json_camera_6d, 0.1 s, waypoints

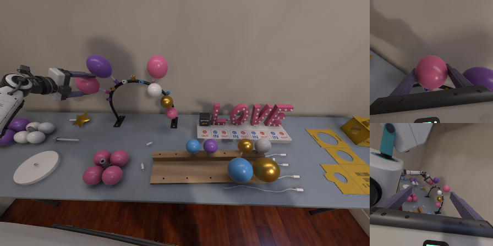R 234 24 101, -84 -33 43, 51 -76 41, 128. L -502 -204 651, 24 -31 92, 55 -74 -39, 93. Base. Head 9 45. Camera 598, 0 -71 -71
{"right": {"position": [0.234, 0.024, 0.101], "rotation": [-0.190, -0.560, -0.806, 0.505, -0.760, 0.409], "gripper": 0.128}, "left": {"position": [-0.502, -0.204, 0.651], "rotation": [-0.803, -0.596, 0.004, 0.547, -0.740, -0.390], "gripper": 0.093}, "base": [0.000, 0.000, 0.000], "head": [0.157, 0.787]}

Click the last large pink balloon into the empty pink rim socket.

{"right": {"position": [0.234, 0.023, 0.102], "rotation": [-0.189, -0.561, -0.806, 0.505, -0.759, 0.410], "gripper": 0.128}, "left": {"position": [-0.500, -0.203, 0.652], "rotation": [-0.797, -0.604, 0.029, 0.547, -0.741, -0.391], "gripper": 0.108}, "base": [0.000, 0.000, 0.000], "head": [0.152, 0.784]}
